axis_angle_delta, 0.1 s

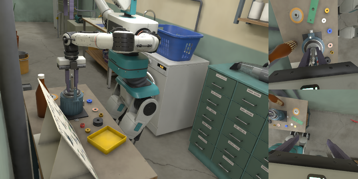R 340 -278 1206, 0 0 -100, 0 -100 0, 128. L 433 154 910, 0 0 -100, -100 -1 0, 27. Base. Camera 699 1192 1432, -47 -77 -43, -87 48 11

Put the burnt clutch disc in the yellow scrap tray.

right position: 0.0 0.0 0.0
left position: 0.0 0.0 0.5; rotation: -0.72 -0.54 0.44 0.1; gripper: 0.0
